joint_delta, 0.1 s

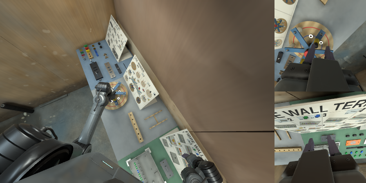R joints -34 10 0 133 45 -102 -9, 221 -324 227, 0 0 -100, -50 -87 0, 46. L joints -15 -2 12 116 9 -101 -122, 333 330 196, 0 0 -100, -98 18 0, 34. Torso joints 680. Base. Head 29 68. Camera 210 28 969, 33 18 -93, 48 -88 0

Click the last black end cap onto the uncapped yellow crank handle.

L422482496573495508505540 E499500
